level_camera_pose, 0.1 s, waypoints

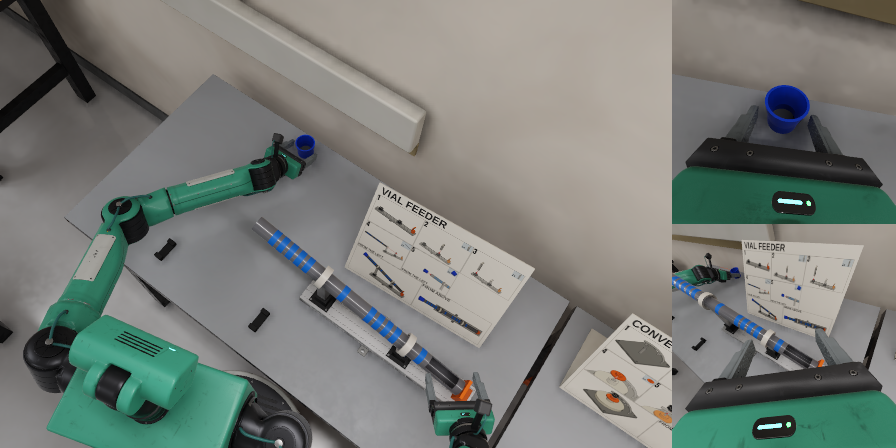R 263 1231 207, -3 53 85, 100 1 3, 90. L -81 1489 927, 50 50 70, 81 0 -58, 74. Base. Camera 1517, 1 91 42, 100 -1 0
R566808302497553585600501503090 L480872482550550570581500442074 B500500500

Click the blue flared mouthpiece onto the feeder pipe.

L482875485550550571581500442074 B500501500
